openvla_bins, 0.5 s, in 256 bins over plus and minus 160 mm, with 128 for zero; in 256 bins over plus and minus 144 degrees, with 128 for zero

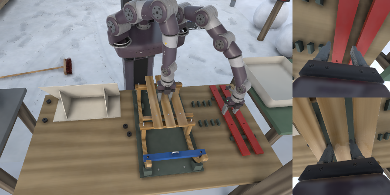R 105 4 1092, -3 67 74, 99 -7 10, 50. L 531 90 1206, -3 67 74, 99 -7 10, 64. Base. Camera 994, 3 -67 -74

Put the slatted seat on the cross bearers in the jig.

127 129 128 128 128 128 107 127 128 127 128 128 128 173 128 128 128
